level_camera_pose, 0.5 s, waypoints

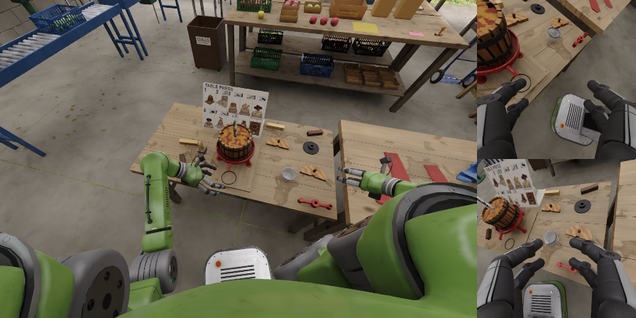R 427 605 315, -27 71 65, 95 31 6, 41, tips 18 -28 147, 18 29 147, -18 29 147, -18 -29 147. L -98 664 319, 68 72 11, 40 -24 -89, 96, tips 18 56 146, 18 -56 147, -18 -56 147, -18 56 147. Base. Camera 923, 0 84 54, 100 0 0
R607651329473571565595531506041t500500500i500500500m500500500r500500500 L475666330568572511540476411096t500500500i500500500m500500500r500500500 B500500500

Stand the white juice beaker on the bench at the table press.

R607651329472571565595531506041 L476666330568572511540476411096 B485404587
